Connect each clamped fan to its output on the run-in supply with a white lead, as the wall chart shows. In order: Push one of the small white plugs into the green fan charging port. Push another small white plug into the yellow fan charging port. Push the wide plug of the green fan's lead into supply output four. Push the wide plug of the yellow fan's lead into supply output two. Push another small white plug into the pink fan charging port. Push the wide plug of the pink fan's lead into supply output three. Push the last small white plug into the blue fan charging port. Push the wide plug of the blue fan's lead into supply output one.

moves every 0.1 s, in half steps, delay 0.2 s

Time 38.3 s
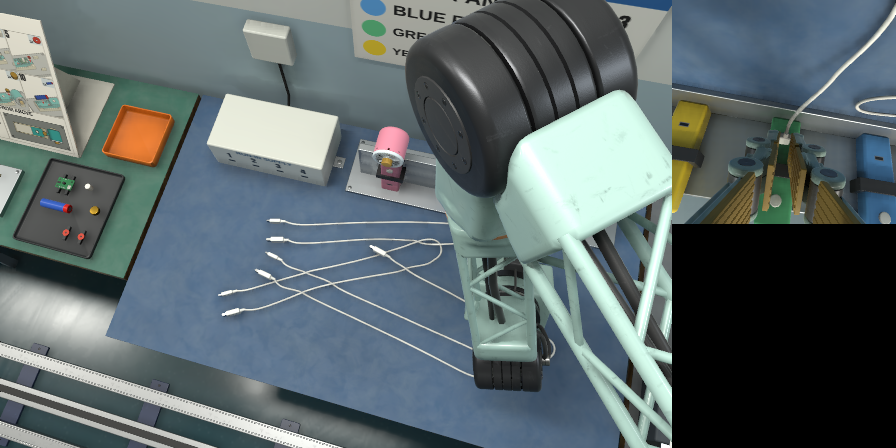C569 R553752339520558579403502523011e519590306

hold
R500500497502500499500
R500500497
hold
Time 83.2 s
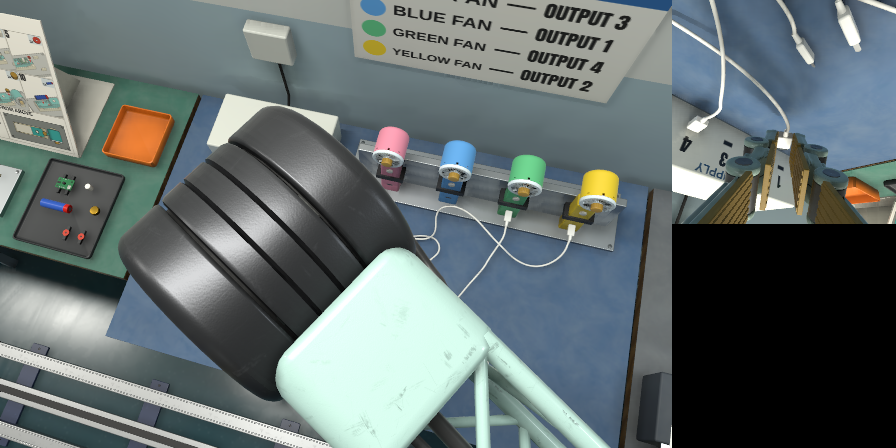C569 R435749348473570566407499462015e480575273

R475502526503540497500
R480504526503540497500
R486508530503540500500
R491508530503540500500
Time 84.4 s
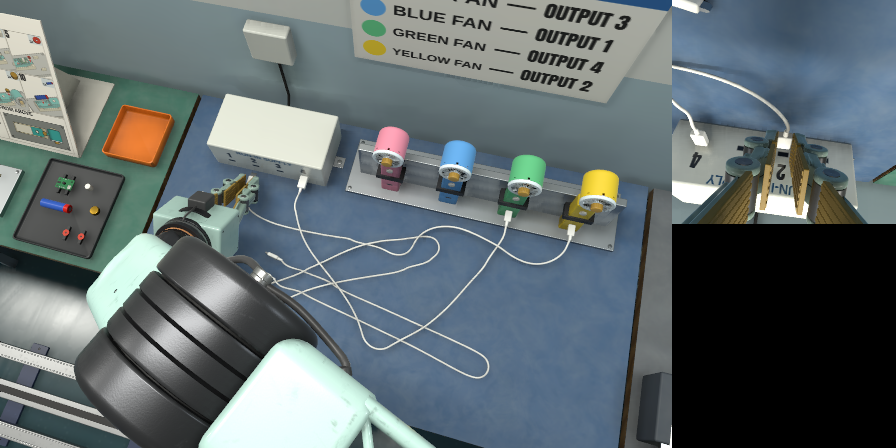C569 R429753362520569570404501527015e465597263

R500500518
R501502520498500501500
R503500516
R503498513
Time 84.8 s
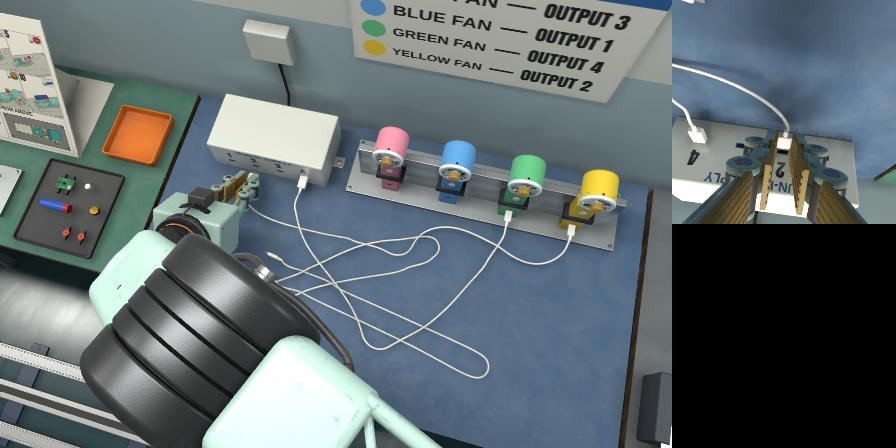C569 R429753364520569570404501527015e465597263

R504498512
R503500510
R503500510
R503500510
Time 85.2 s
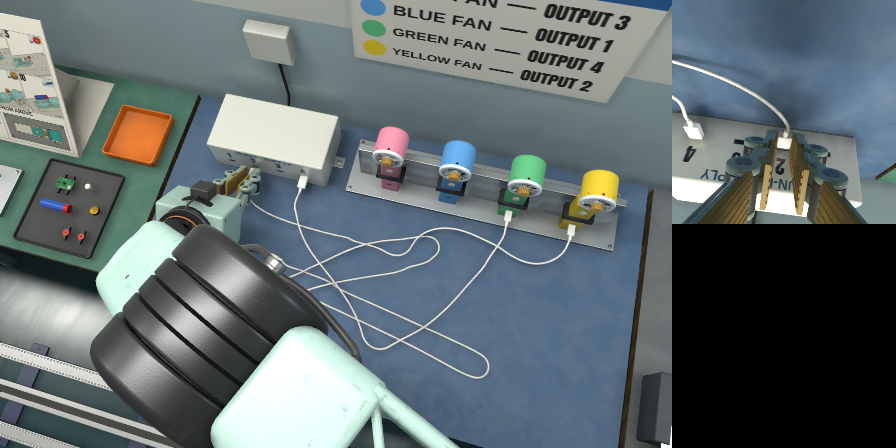C569 R430753366519569569404500527015e466598265

R503500510
R502500509
R502500509
hold
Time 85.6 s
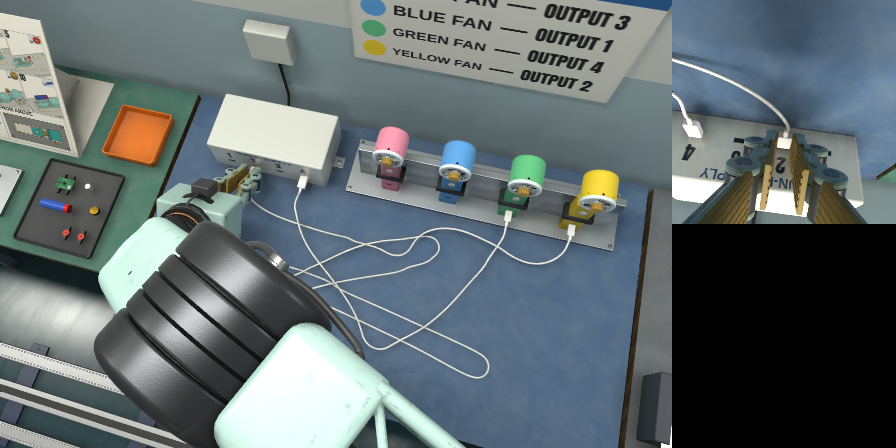C569 R430753367519570569404500526015e467598266

hold
R503502513
R505502516
R504502517
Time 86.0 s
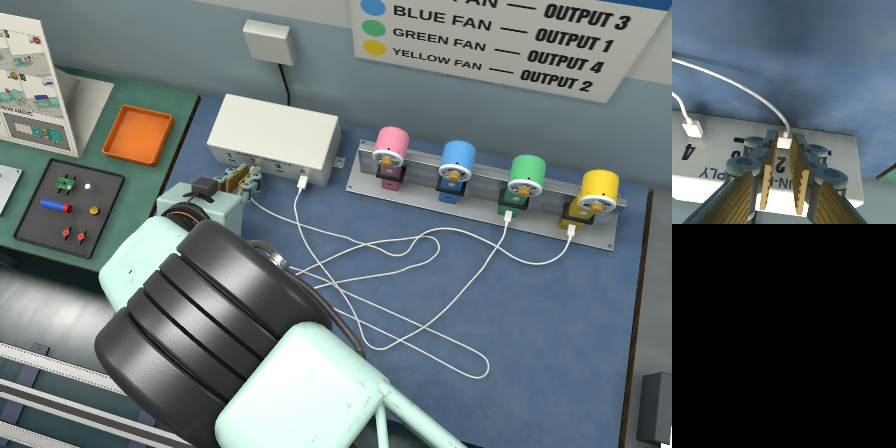C569 R430753367519570569404500526015e467598266

R504500515
hold
hold
R502502506
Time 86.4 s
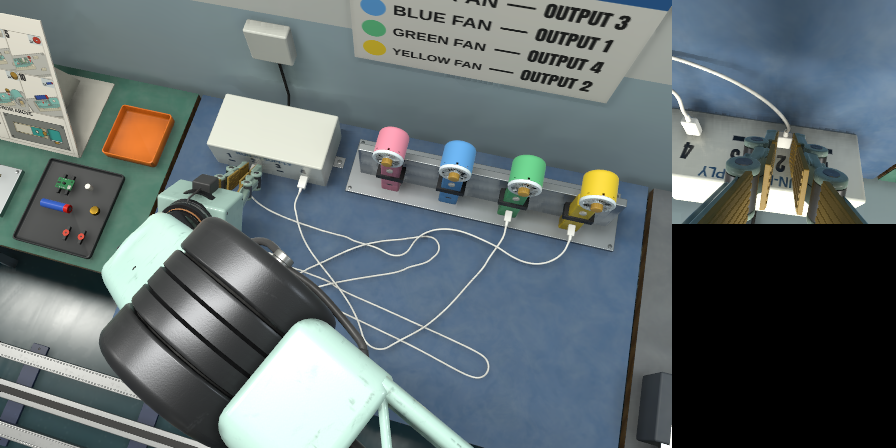C569 R430753369519570569404500526015e468598267

R500502500
R500502497
R500500497
hold
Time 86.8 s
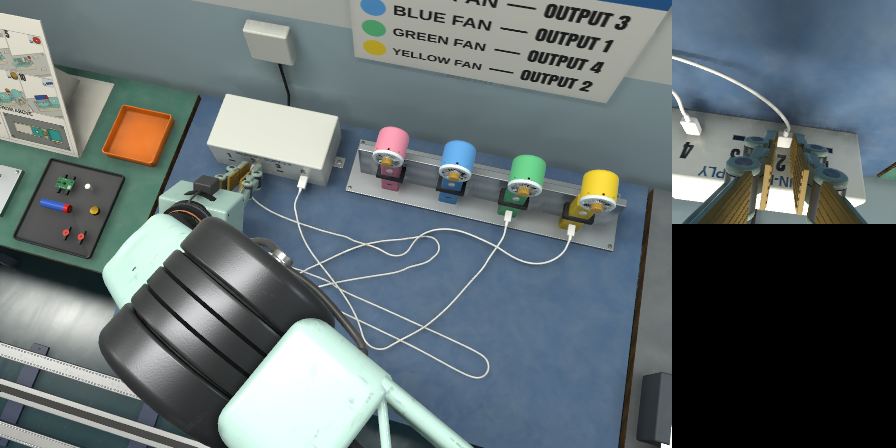C569 R430753369519569570403500526015e467598266

hold
R503500503
R503500507
R503500510
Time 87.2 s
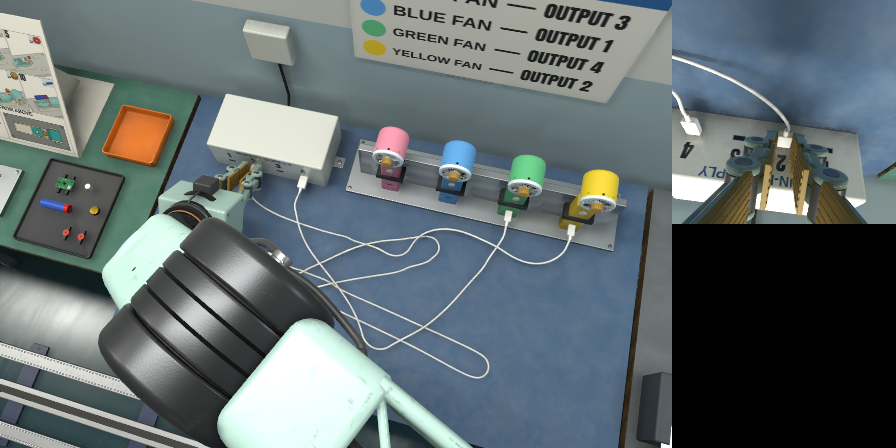C569 R430753369519569570404500526015e467598266

hold
hold
hold
R501500504
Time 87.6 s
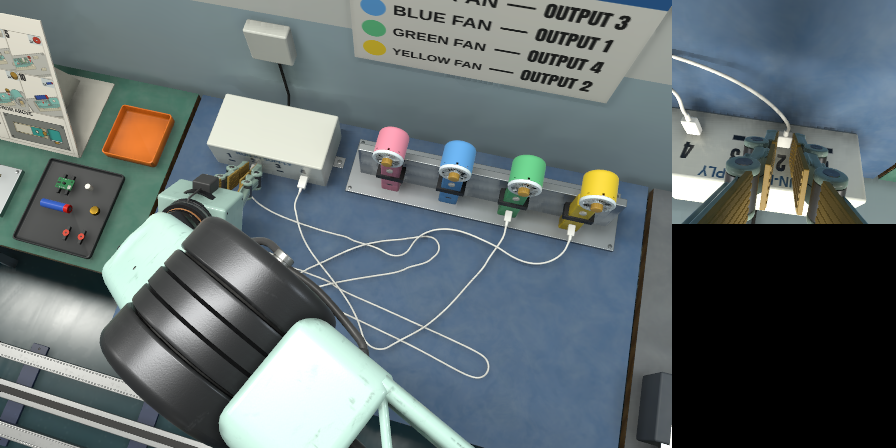C569 R430753369519570569404500526015e468598267

R501500502
R500502500
R500502500502500499514
R500500500499500498511
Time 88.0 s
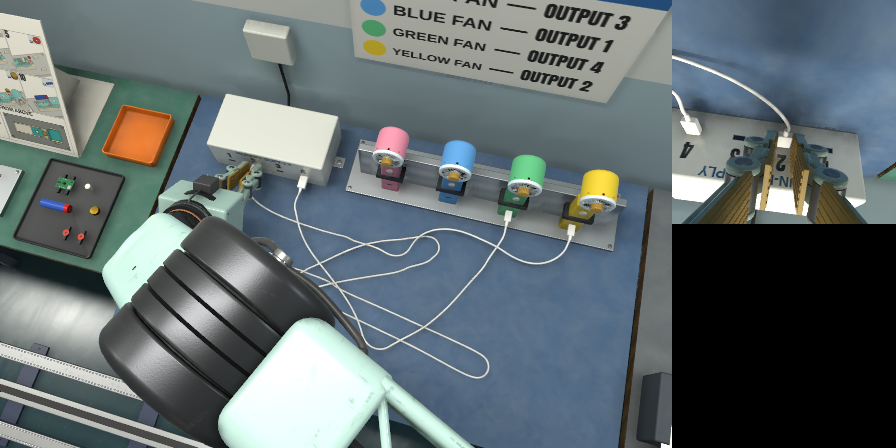C569 R430753369519569570403500526015e468598267

hold
hold
R499500498
R497490493501492502500
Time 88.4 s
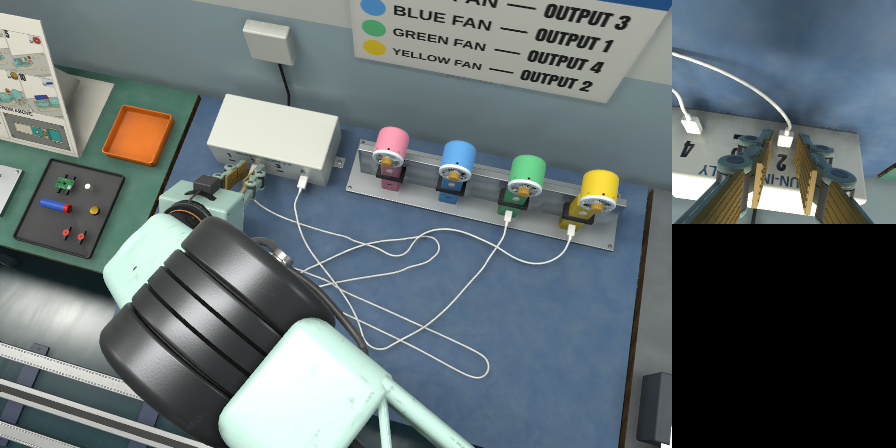C569 R431753369519569570403500526026e467598267

R496478485503480500500
R494466477503470500500
R496468473501466502503
R500472472501464502503
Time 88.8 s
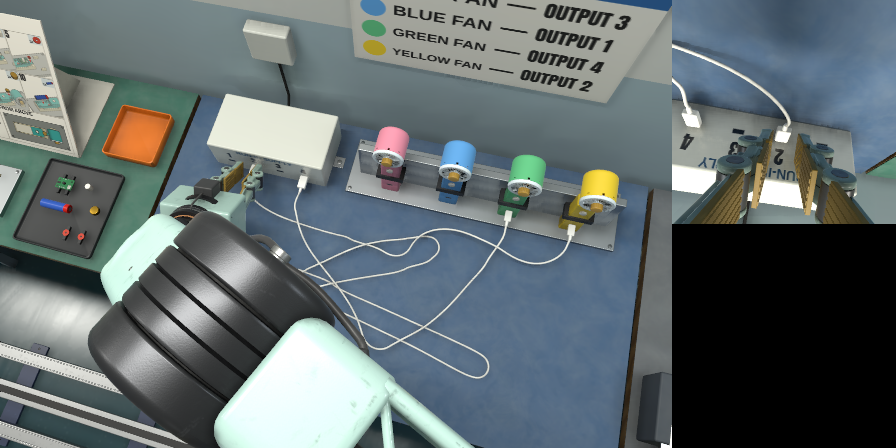C569 R430750367512568572401500517026e468594266

R505478468501464502503
R511486466501466502497
R516492466501466502500
R522500464501464502500
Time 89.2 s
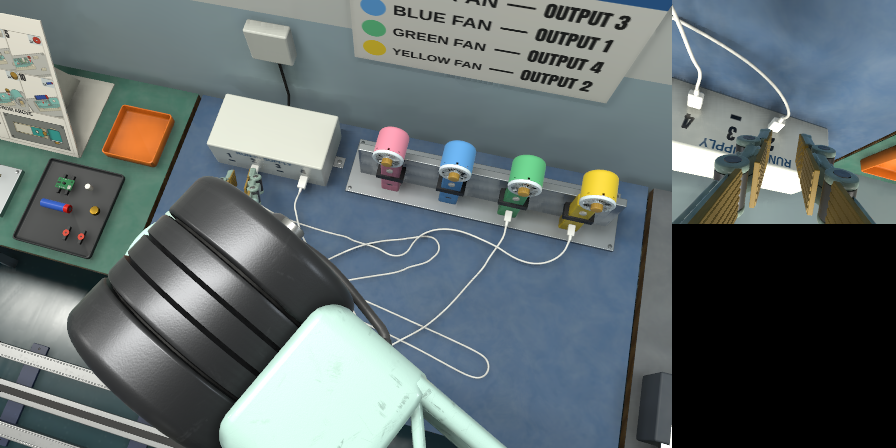C569 R430744360493566574400499491029e472581266

R524504463501464502500
R526506459501462502500
R527508460501462502500
R526508459501462504500
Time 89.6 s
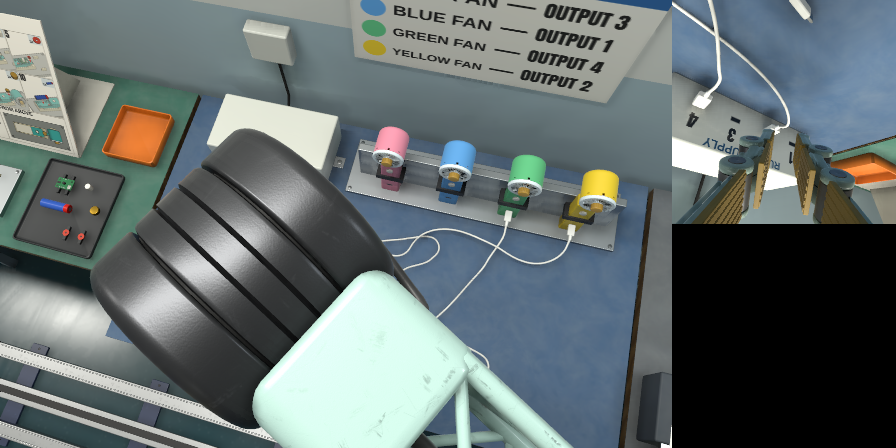C569 R434744352474565572406499467024e477575270

R524506460501462504500
R525506461501460504500
R525508461501460504500
R525510461501460504500
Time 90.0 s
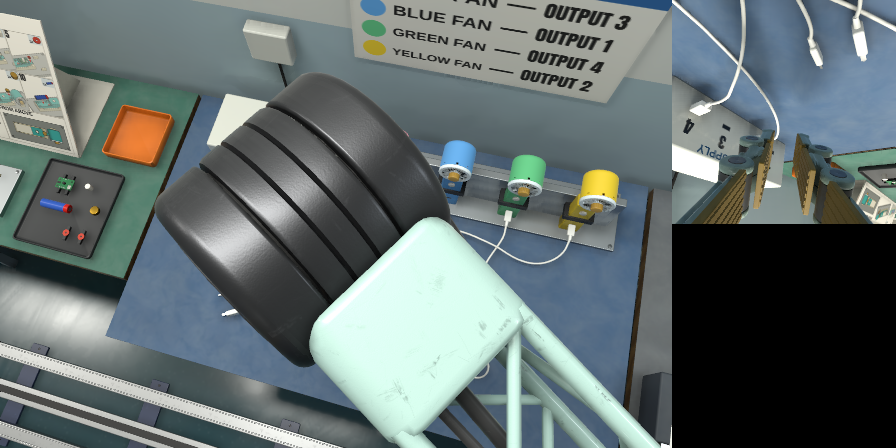C569 R439745343456563564418499443024e485574277

R524514460503458503500
R523516461501458504500
R521520462501460504500
R516518469501464504500
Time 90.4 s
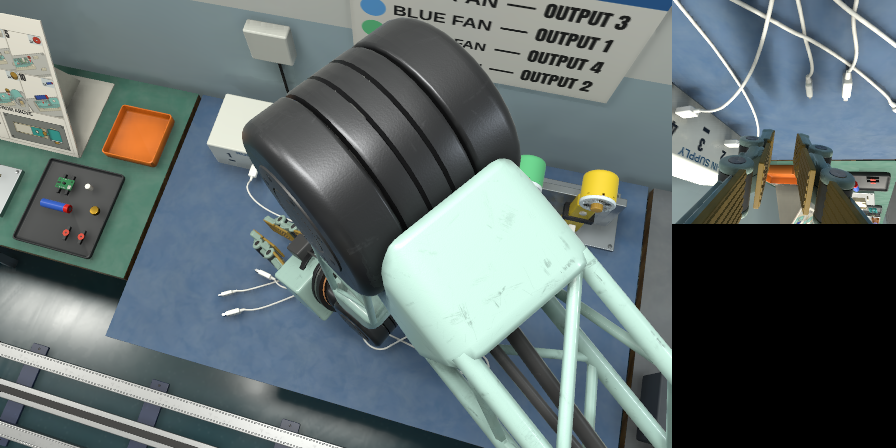C569 R444747334440562551435501424024e495576287

R512514477500472503500
R508510488500482503500
hold
hold
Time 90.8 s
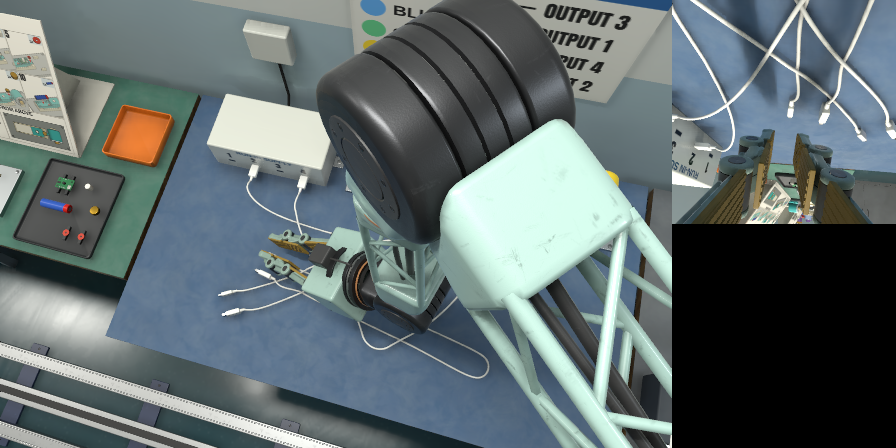C569 R447750327430561538453501412024e505580295

R500500503498498501500
hold
hold
R500510516
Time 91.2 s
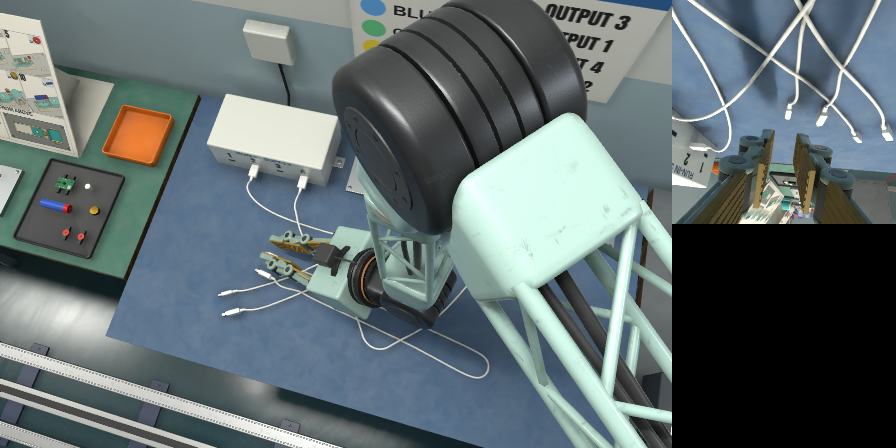C569 R447750327429560536455500411024e507582297

R498520530
R498526530
R498522520
R502522509500500500500
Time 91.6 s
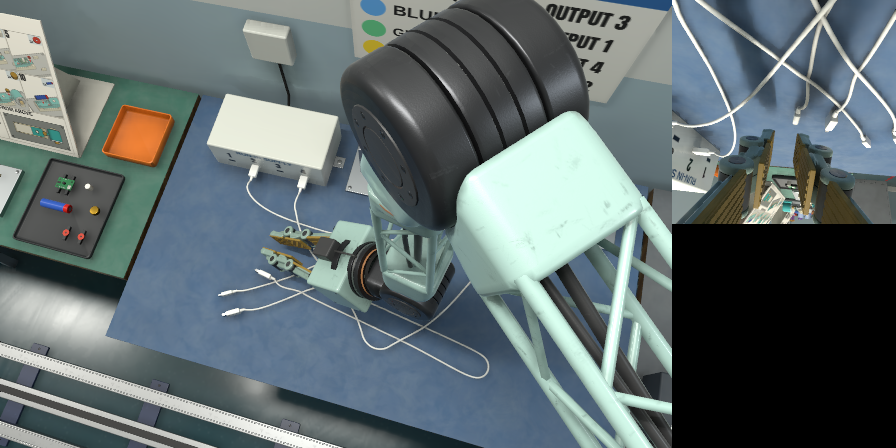C569 R447753331429560536455500411024e508584299

R501522504
hold
R500504500
hold
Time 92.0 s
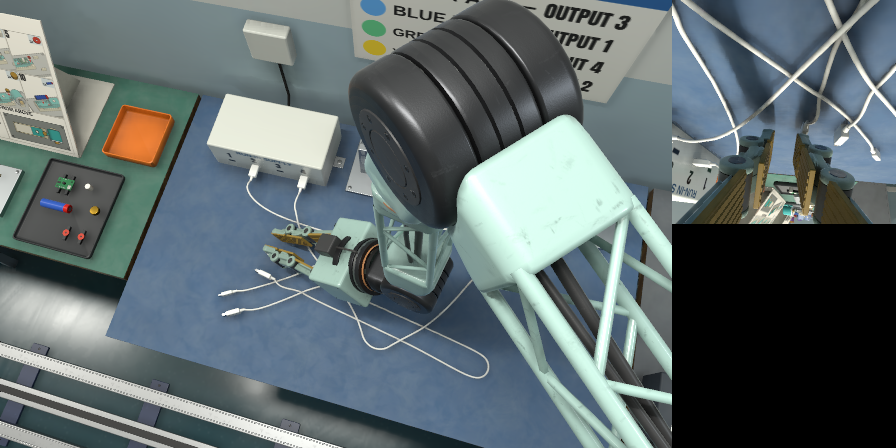C569 R447757333428560536455500410023e509588300

hold
R496502495
R495500491
R493502488
R493504488
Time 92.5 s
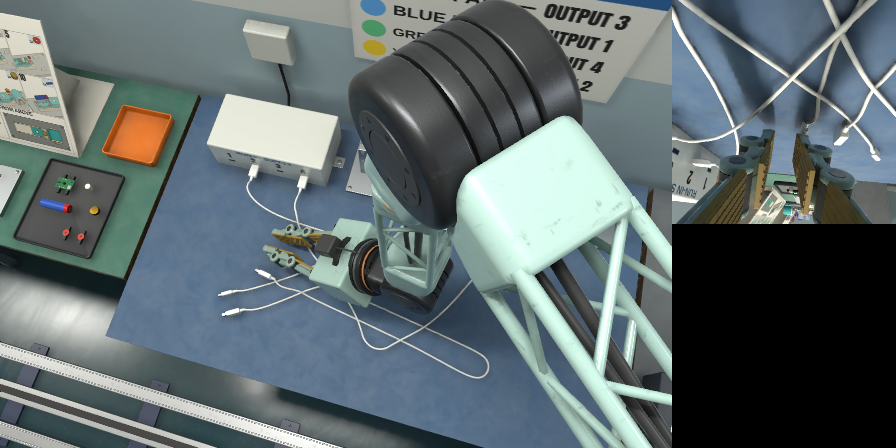C569 R447757333428560536455500411023e509589300

R493506488
R493508488
R494510489
R495510491
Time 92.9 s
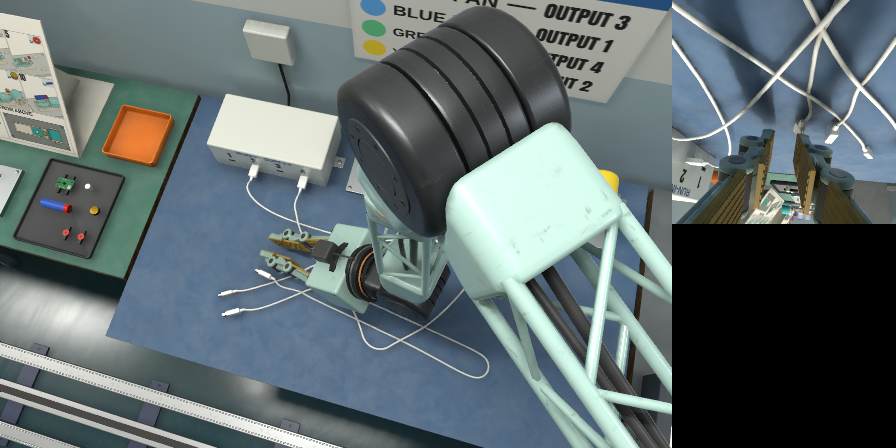C569 R445757330428560536455500411024e507589299

R499506483
R502502477
R503504482
R501508494500500500488
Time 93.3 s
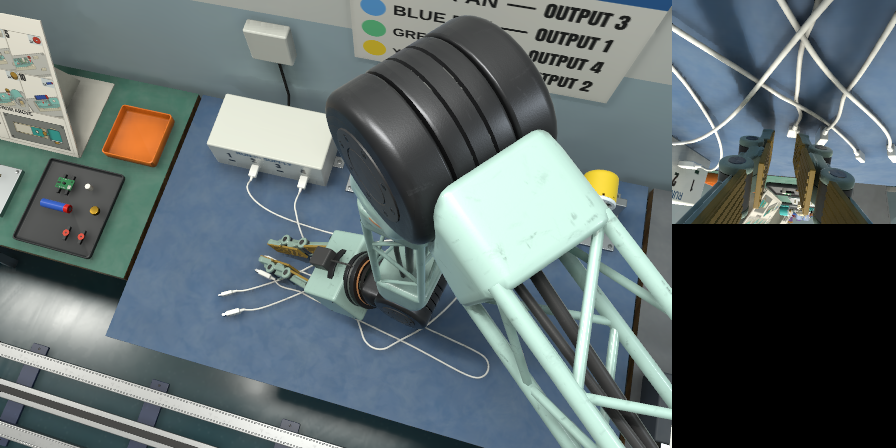C569 R445758327428560536455500411024e505590298

R497508500
hold
R500502500
R500504500
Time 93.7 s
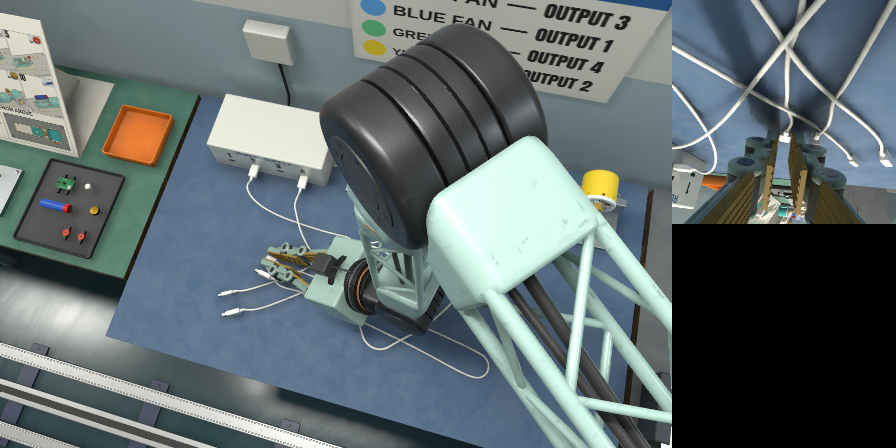C569 R445760326428560536455500411013e504591298

R500506500
hold
hold
R500502500500500500494
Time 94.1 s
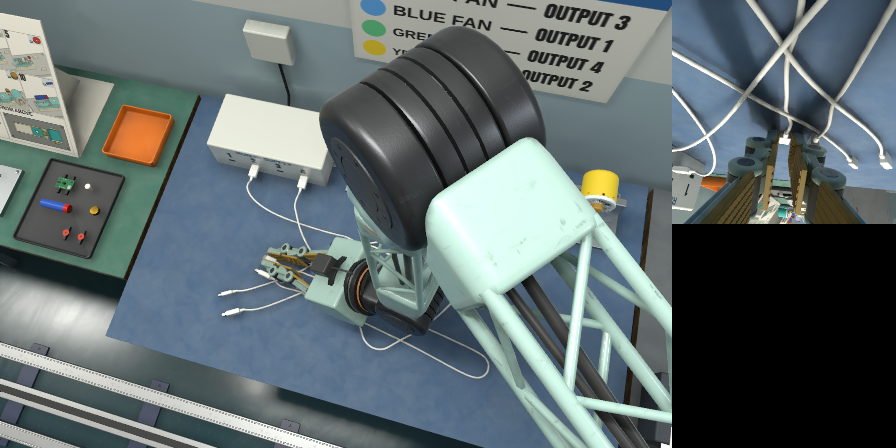C569 R445760326428560536455500411012e504592298

R500502500500500500494
R500502500499500498494
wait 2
R500502500
hold
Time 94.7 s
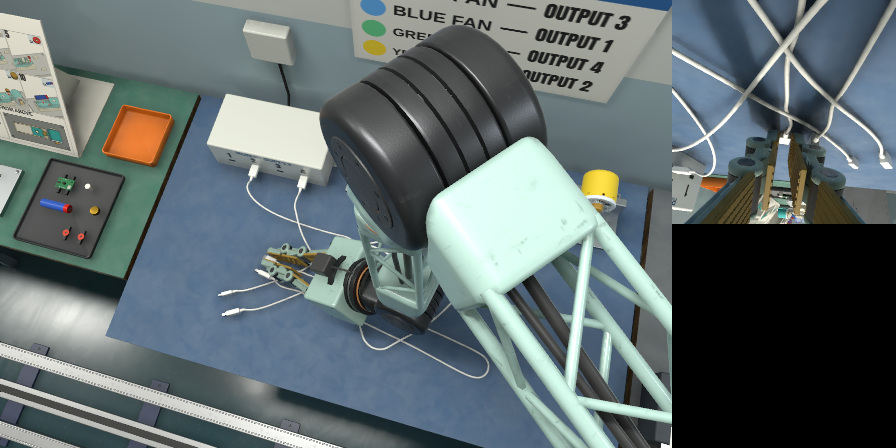C569 R445760326429560535455500411011e504591298

R500502500500500500500
hold
hold
R500484500500510500500
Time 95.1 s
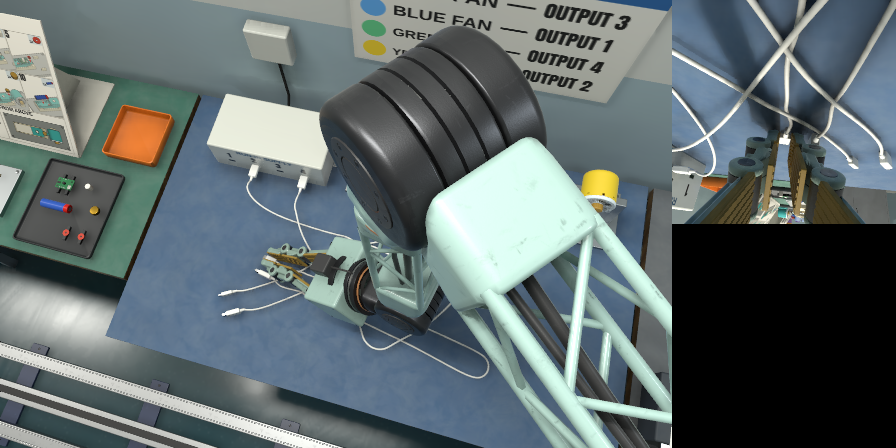C569 R445760326428560536455500411011e504592298

R501466502500520500500
R505452503502530499500
R512452506502536499500
R526460510503540497500
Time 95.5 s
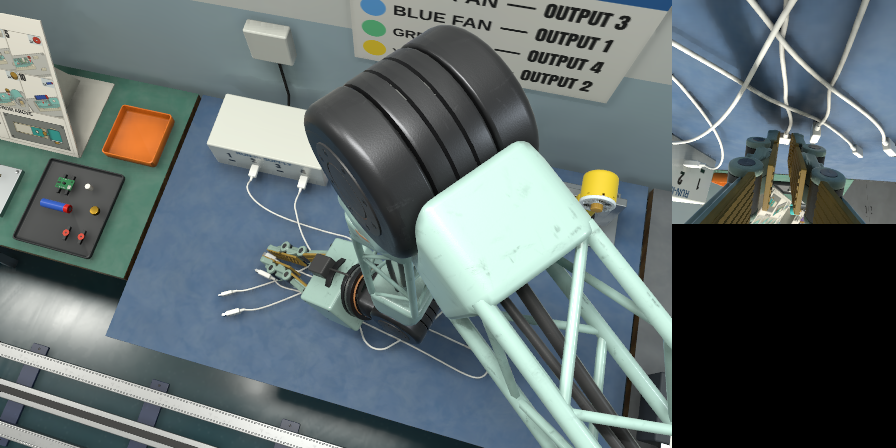C569 R445756326431560541448499415011e502589296

R540472511504542499500
R551486515504542499500
R558494517504542499500
R565500520503542497500
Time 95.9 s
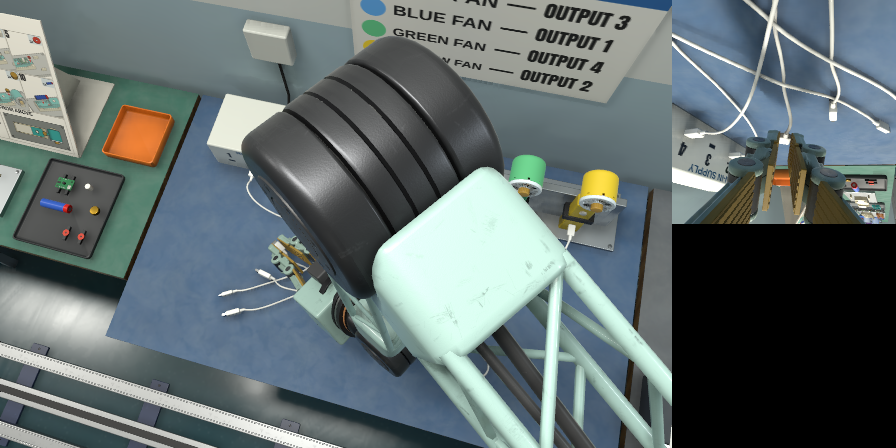C569 R452748328444560557428499431011e494580288

R565500520505542496500
R566502518505542496500
R566500518503542497500
R566500518503542497500
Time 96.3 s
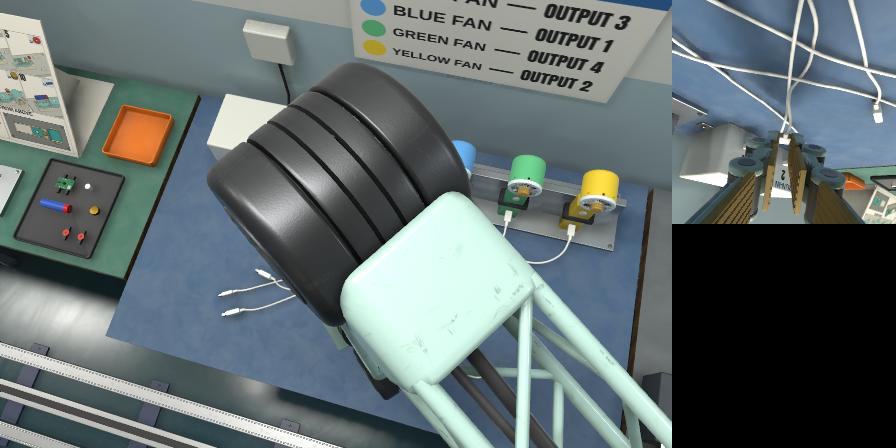C569 R465748332461559571412499452011e489581284

R566500518503542497500
R566500518503542497500
R566500518503542497500
R562502522502542496500
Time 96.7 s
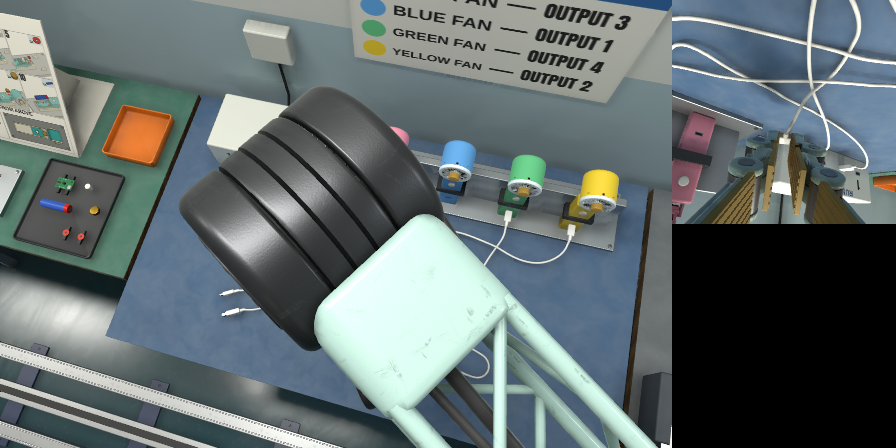C569 R478748336481558579403499477011e485582280

R557504526502542496500
R549508535502542496500
R539510538503540497500
R526512535502534499500
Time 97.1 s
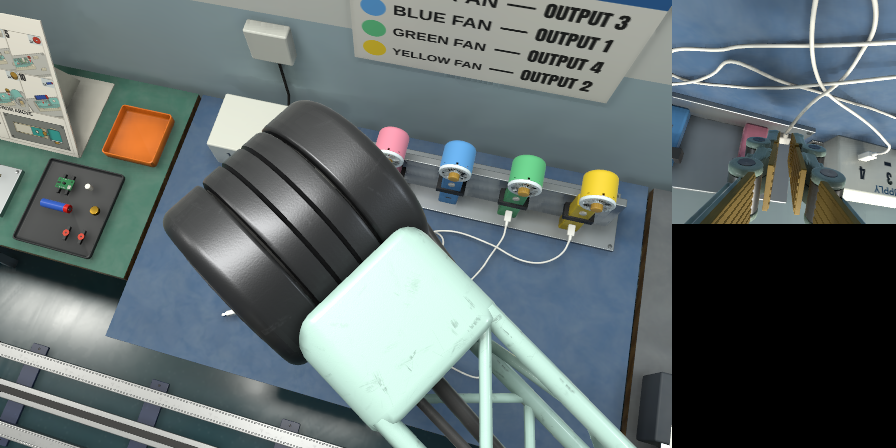C569 R491749341503558582400500504011e483582278

R516510529500526497500
R507506518499514498500
R502502506500506500500
R501500502
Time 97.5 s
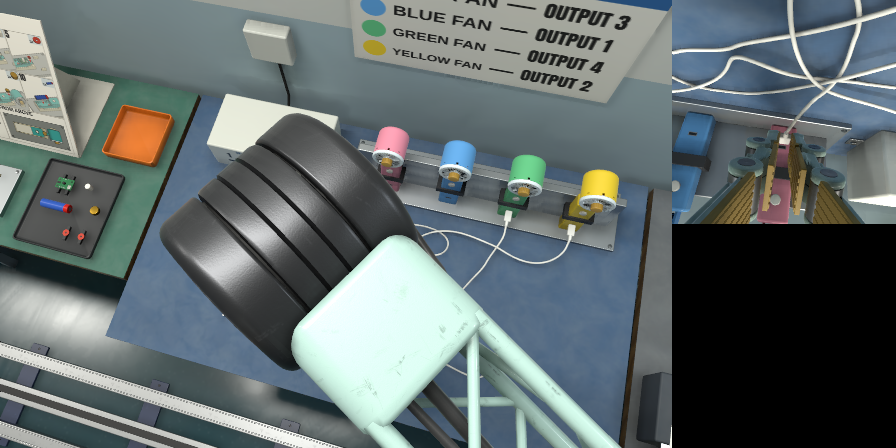C569 R496751348521557580403501525011e481585278

hold
hold
hold
hold
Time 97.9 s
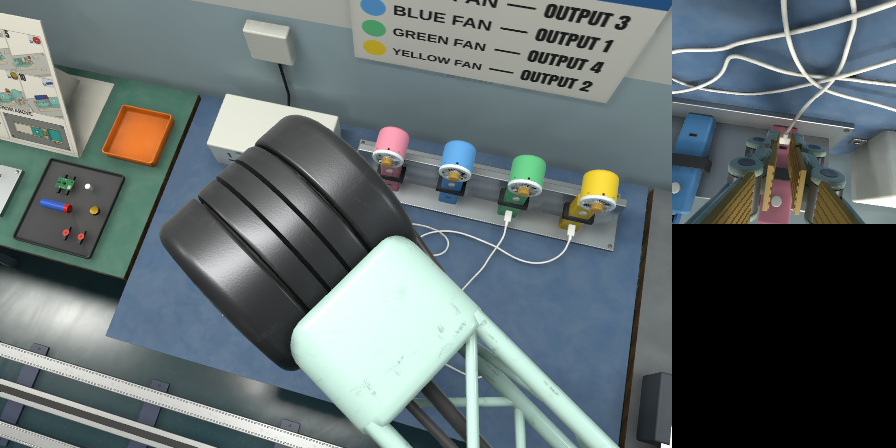C569 R496752348522557579403500526011e481585278

R500500510500502500500
R502500519
R505500522498502501500
R504500517
R502500512
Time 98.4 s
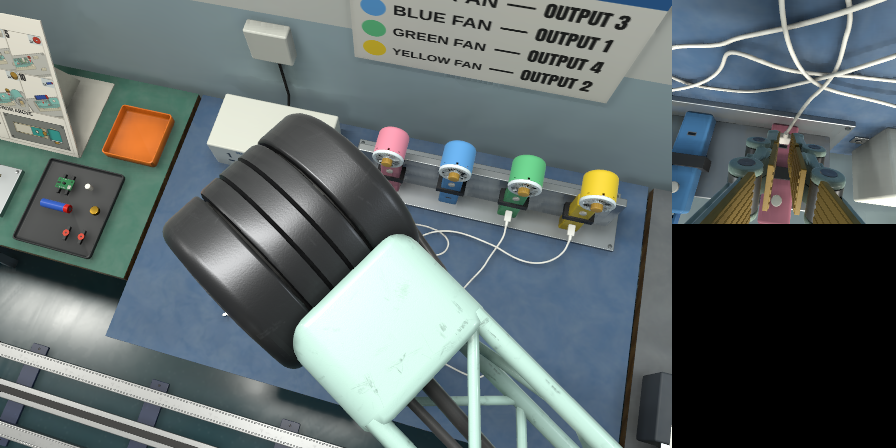C569 R496751350523557579404500527011e482586279

R500500510
R502500509
R503500510
R503500510
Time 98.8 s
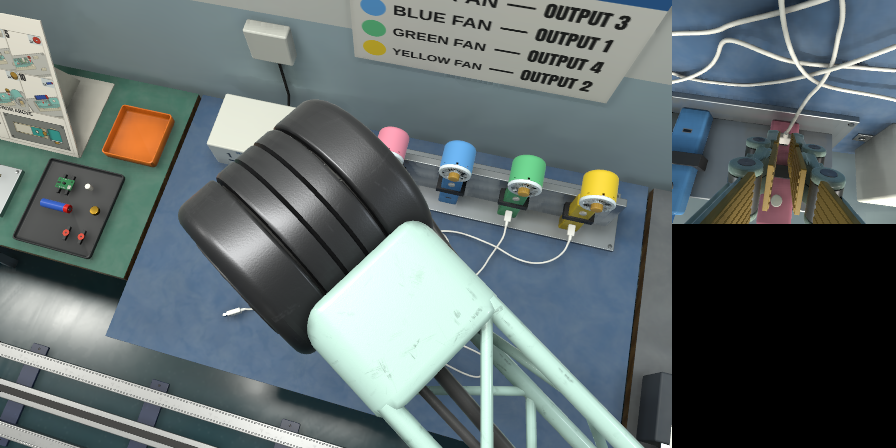C569 R497752353522557579404500527011e484585280

R503500510
R503500510
hold
hold
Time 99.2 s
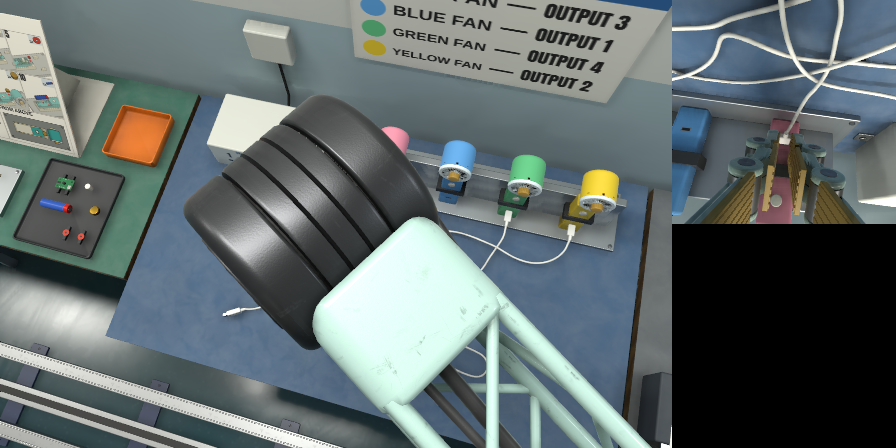C569 R497751354522558578404500527011e485585281

R503500510
R504500512
R504500515
R504500515
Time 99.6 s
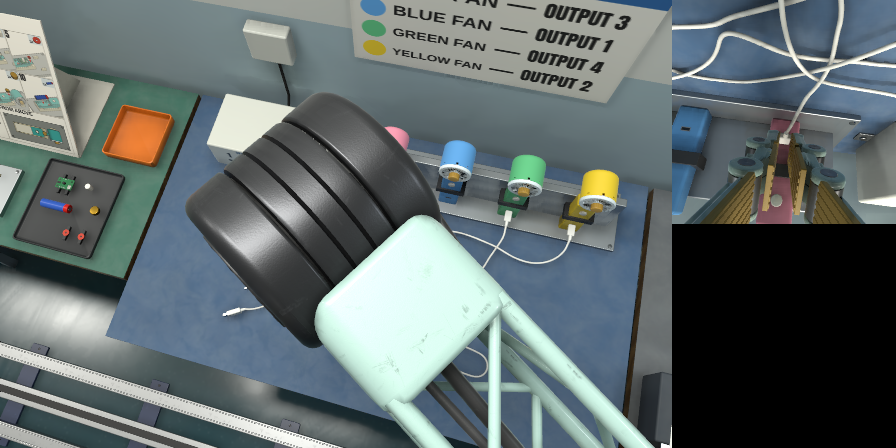C569 R497751354522558578404500527011e485585281

hold
hold
R501500504
R500500500
R500500497
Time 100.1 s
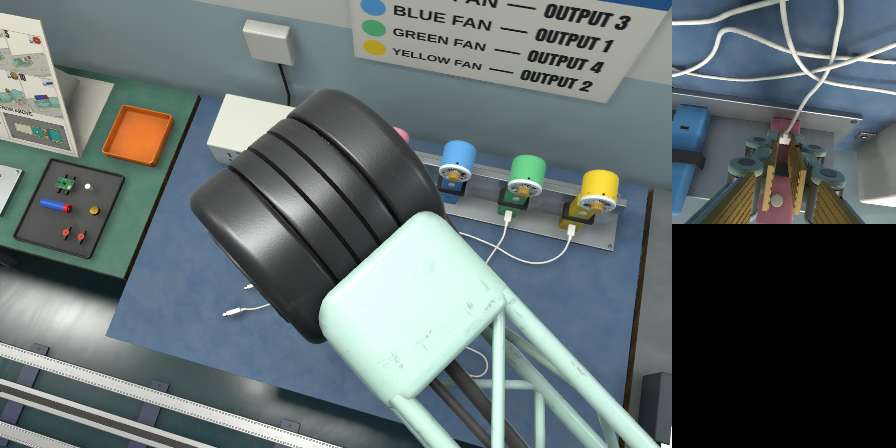C569 R498751355522558578404500527011e486584282

R499500496
hold
hold
R500500497
